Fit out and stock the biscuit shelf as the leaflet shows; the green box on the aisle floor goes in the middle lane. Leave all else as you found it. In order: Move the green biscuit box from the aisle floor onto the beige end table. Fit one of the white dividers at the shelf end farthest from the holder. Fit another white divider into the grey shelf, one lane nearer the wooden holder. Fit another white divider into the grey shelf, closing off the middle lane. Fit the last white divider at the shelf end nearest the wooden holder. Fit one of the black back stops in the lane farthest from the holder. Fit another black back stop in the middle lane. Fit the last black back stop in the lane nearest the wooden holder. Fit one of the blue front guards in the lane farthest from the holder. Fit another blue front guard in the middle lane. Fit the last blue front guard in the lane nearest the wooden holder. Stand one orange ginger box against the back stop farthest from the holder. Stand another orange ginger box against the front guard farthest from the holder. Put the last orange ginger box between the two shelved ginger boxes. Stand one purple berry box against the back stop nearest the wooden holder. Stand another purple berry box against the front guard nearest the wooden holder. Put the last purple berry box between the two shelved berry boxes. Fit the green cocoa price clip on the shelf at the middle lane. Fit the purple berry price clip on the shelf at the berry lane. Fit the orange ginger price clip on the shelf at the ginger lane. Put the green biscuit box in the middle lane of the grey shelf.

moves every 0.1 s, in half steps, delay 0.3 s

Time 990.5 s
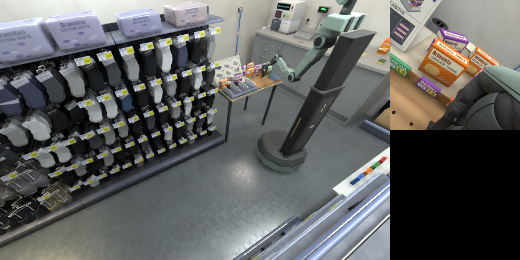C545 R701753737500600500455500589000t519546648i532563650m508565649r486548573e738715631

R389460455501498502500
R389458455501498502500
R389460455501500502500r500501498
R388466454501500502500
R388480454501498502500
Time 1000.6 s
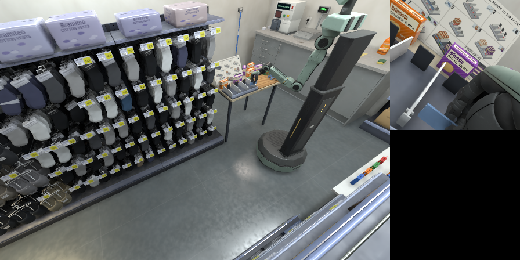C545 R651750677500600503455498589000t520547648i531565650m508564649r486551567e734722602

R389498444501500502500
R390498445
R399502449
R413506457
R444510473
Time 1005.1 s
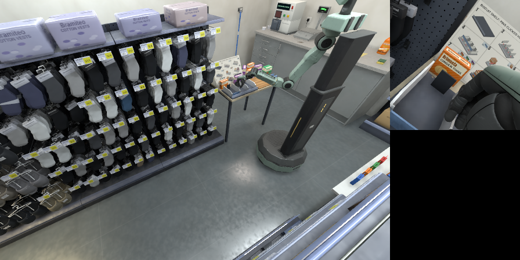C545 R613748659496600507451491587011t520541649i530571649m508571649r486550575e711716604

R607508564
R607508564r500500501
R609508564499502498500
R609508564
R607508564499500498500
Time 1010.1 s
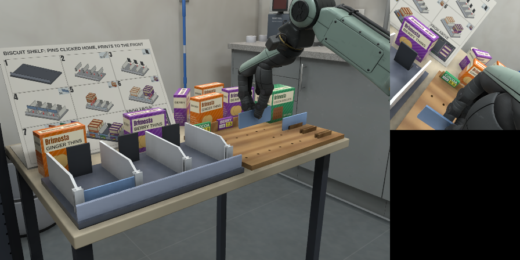C518 R533560465500600502440499580000t520548648i531564650m508565650r486551568e605534381

R405496417
R405494417
R405494417
R407498419499500503500
R417510428
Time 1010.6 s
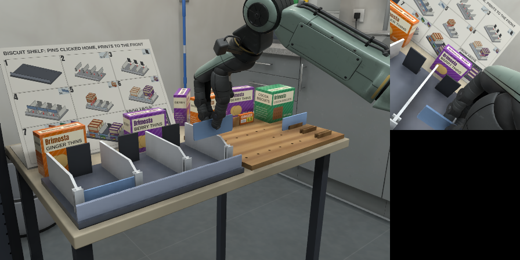C518 R506559442500600503441497580000t520548648i531564650m508565650r486551568e599534379

R433522441501498502500
R460526464
R483524485
hold
R501504502
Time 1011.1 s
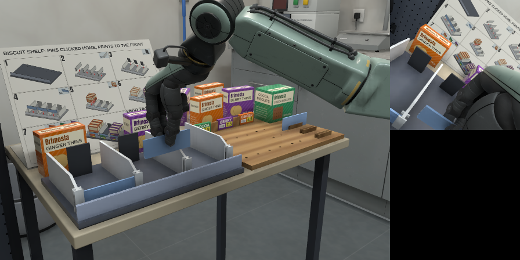C518 R485562423499600504440497580000t520548648i531564650m508565650r486551568e587531379

hold
hold
R501506502499502503500
R501510502500502504500
R501512502501502502500
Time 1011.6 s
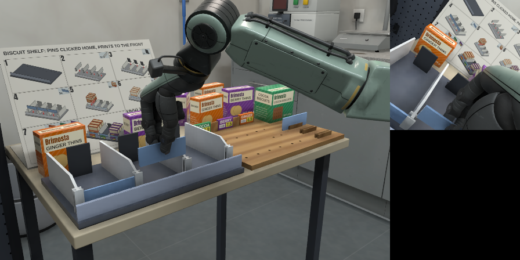C518 R483564422498600503440497580000t520548648i531564650m508565650r486551568e586531378

R500512500
R500514500
R500516500
R500524500
R502530499
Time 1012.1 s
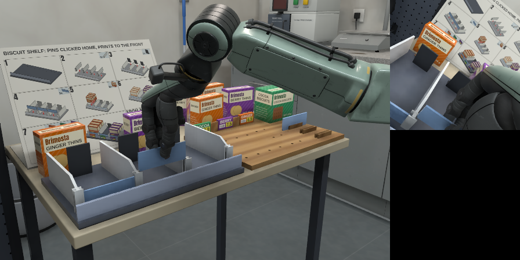C518 R483567422497600503441496581000t520548648i531564650m508565650r486551568e587531378

R502532499
R500530500
R500526500
R500520500
R501512502
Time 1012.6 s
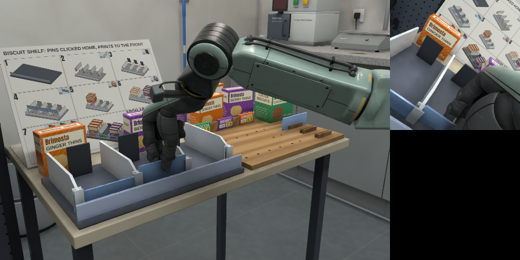C518 R483575422497600503441496581000t520548648i531564650m508565650r486551568e589532377

R500506500
hold
hold
hold
Rt501507498i499496499m499496498
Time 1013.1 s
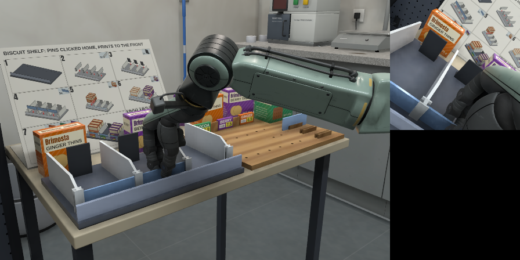C518 R483578422497600503441495581000t520548648i531564650m508565650r486551568e589532377

R500502500t501500500i500500501m500499500
Rt500499500i500501500m500501500
hold
Rt500500499i500501499m500501500
Rt500499500i500502500m500502500
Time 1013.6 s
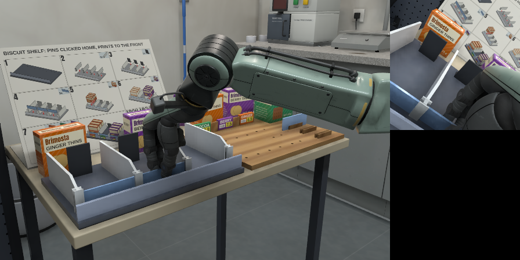C518 R483578422497600503441495581000t520546649i531565651m508565650r486551568e589532377

Rt500495500i500506500m500506500r500500501
R500490500t500493500i500507500m500506500r500498506
R500474500t500495500i500505500r500497508
R505450507t500498500r500498508
R516424517r500500506
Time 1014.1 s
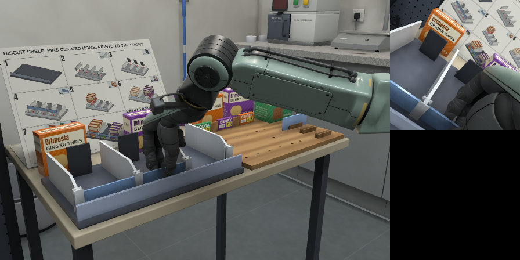C518 R483578422497600503441496581007t520543648i531569650m508570650r486551568e589532377

R536420537r500500504
R561442562
R578470583499500498500
R586492591
R586504593499500498500
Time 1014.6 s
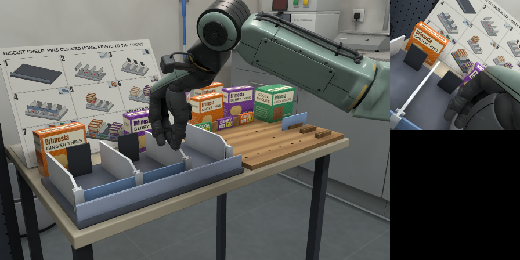C518 R489562428496600503441495581013t520540648i531573650m508573650r486548579e590532378

R586508591499500498500
R586508591499500498500
R586510593
R588510590499500498500
R588510590
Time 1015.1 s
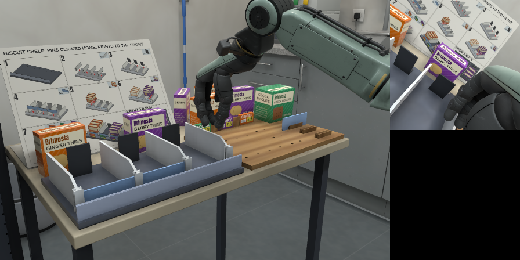C518 R512561453497600502441497581013t520540648i531573650m508573650r486548579e599533381

R586510591
R586510591501500497500
R586510591
R586510591
R586508591499500498500
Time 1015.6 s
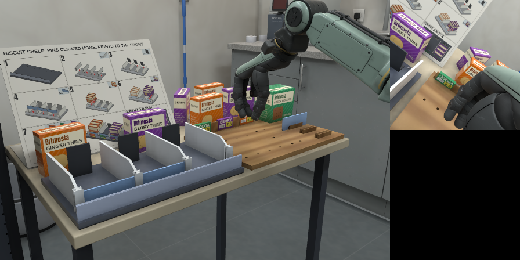C518 R536564478498600501441498580013t520540648i531573650m508573650r486548579e603533386

R586508591
R583510590
R582512586
R568514572501500497500
R545518547
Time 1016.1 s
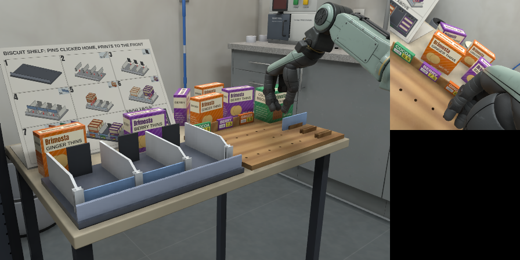C518 R560566503499600499440500580013t520540648i531573650m508573650r486548579e604530400

R522518523
R507510506
hold
hold
hold
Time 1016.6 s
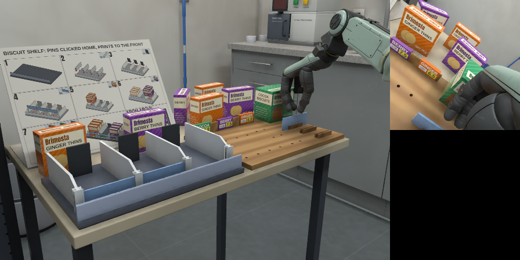C518 R573571518500600499440500580013t520540648i531573650m508573650r486548579e607526412

R498520501
R496538500i499497500m500498500
R497536499t500504501i499494500m500495500
R500524500i500494500m500495500
Rt500504500i500494500m500495500
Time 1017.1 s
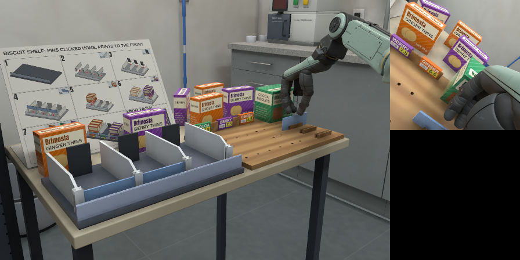C518 R573573517500600500440500580013t520540648i531573650m508573650r486548579e607526412

R500502500t500506500i500494500m500494500
Rt500506500m500495500
Rt500503500i500498499m500496500
Rt500506497i499496498m500498498
Rt501512495i498493497m499495497r500500497
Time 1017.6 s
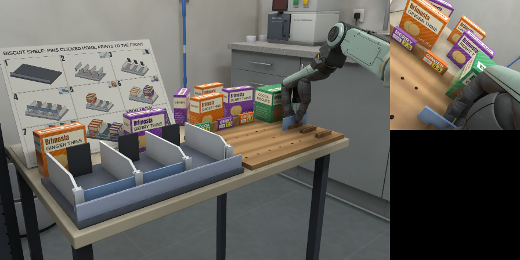C518 R573578517500600500440500580001t520545649i531565651m508565650r486548579e607526411

R500498500t502516494i498491497m499494496r500500496
R500482500
R498468494i498491497m499493497r500500497
R488466475r500500497
R472472451r500501497
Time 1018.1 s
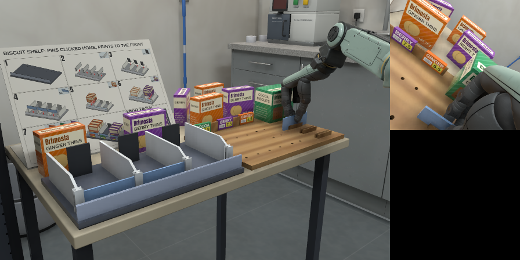C518 R573577517500600500440500580000t520546649i531563650m508564650r486548576e607527411

R456478423r500501497
R443482400500500500500r500501497
R437484390
R435484386501500502500r500501497
R432484389
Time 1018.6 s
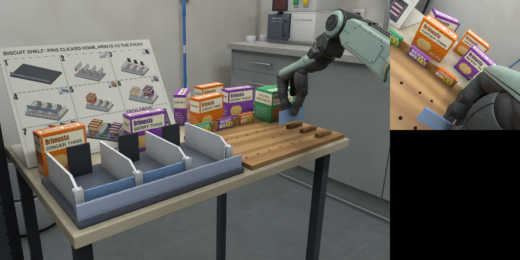C518 R566569504500600500440500580000t519546649i531563650m507564650r486549572e606530403

R427484393
R421484398r500502499
R416484402
R409484407499500503500
R405482413
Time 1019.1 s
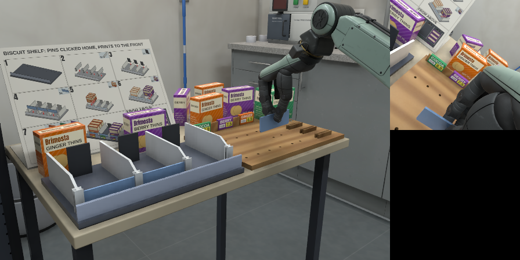C518 R547565474499600502440498580000t519546649i531563650m507564650r486550568e608534381

R401484419
R399486424501498502500
R404498433
R419512444
R452522465
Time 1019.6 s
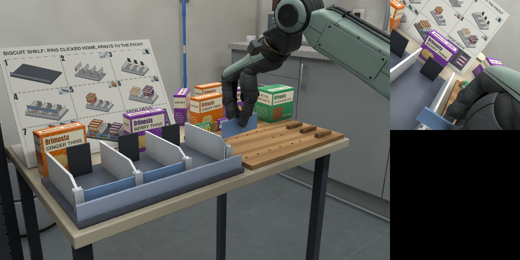C518 R521560450499600502441497580000t519546649i531563650m507564650r486552568e607535376

R480524487
R497516497
hold
hold
hold
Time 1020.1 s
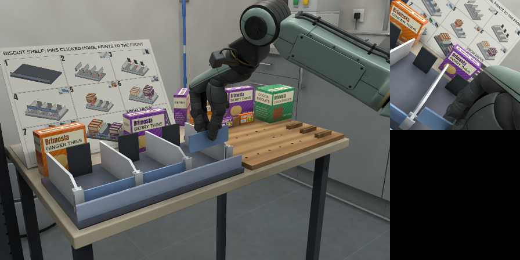C518 R506564440498600503440497580000t519546649i531563650m507564650r486552568e601534378

R499506503500504504500
R500512504500508506500
R500512504
R499510503
R498512501
